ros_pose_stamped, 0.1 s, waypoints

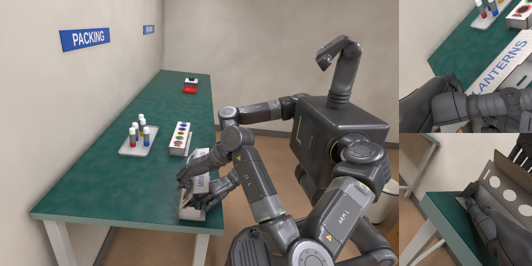R 434 144 760, 27 13 -95, 86 41 30, 28, tips 56 104 74, 27 142 99, 4 153 102, -17 144 99, -40 123 85. L 480 178 897, -10 2 -99, -97 24 10, 80, tips 116 9 52, 24 -86 106, 4 -86 112, -13 -79 106, -32 -103 103. Base. Camera 514 705 1366, -2 -89 -46, -99 -3 10
right_pose: {position: {x: 0.4337, y: 0.1440, z: 0.7603}, orientation: {x: 0.526, y: 0.837, z: 0.129, w: 0.078}}
right_gripper: {position: 0.0284}
right_thumb: {thumb_x: 0.0555, thumb_y: 0.1041, thumb_z: 0.0743}
right_index: {index_x: 0.0267, index_y: 0.1420, index_z: 0.0989}
right_middle: {middle_x: 0.0044, middle_y: 0.1529, middle_z: 0.1025}
right_ring: {ring_x: -0.0173, ring_y: 0.1438, ring_z: 0.0992}
right_little: {little_x: -0.0399, little_y: 0.1231, little_z: 0.0851}
left_pose: {position: {x: 0.4802, y: 0.1784, z: 0.8969}, orientation: {x: 0.616, y: -0.786, z: -0.040, w: 0.031}}
left_gripper: {position: 0.0800}
left_thumb: {thumb_x: 0.1161, thumb_y: 0.0091, thumb_z: 0.0516}
left_index: {index_x: 0.0235, index_y: -0.0860, index_z: 0.1057}
left_middle: {middle_x: 0.0043, middle_y: -0.0860, middle_z: 0.1116}
left_ring: {ring_x: -0.0135, ring_y: -0.0788, ring_z: 0.1055}
left_little: {little_x: -0.0321, little_y: -0.1032, little_z: 0.1027}
base: {forward: 0.0000, left: 0.0000, turn_left: 0.000}

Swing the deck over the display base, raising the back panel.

right_pose: {position: {x: 0.4297, y: 0.1416, z: 0.7458}, orientation: {x: 0.525, y: 0.843, z: 0.098, w: 0.058}}
right_gripper: {position: 0.0134}
right_thumb: {thumb_x: 0.0555, thumb_y: 0.1045, thumb_z: 0.0744}
right_index: {index_x: 0.0267, index_y: 0.1388, index_z: 0.1024}
right_middle: {middle_x: 0.0064, middle_y: 0.1316, middle_z: 0.1204}
right_ring: {ring_x: -0.0169, ring_y: 0.1423, ring_z: 0.0986}
right_little: {little_x: -0.0395, little_y: 0.1226, little_z: 0.0851}
left_pose: {position: {x: 0.4675, y: 0.1799, z: 0.8868}, orientation: {x: 0.595, y: -0.803, z: -0.034, w: 0.026}}
left_gripper: {position: 0.0763}
left_thumb: {thumb_x: 0.1161, thumb_y: 0.0091, thumb_z: 0.0517}
left_index: {index_x: 0.0234, index_y: -0.0810, index_z: 0.1050}
left_middle: {middle_x: 0.0045, middle_y: -0.0839, middle_z: 0.1112}
left_ring: {ring_x: -0.0135, ring_y: -0.0786, ring_z: 0.1055}
left_little: {little_x: -0.0325, little_y: -0.1038, little_z: 0.1026}
base: {forward: 0.0003, left: 0.0005, turn_left: 0.001}
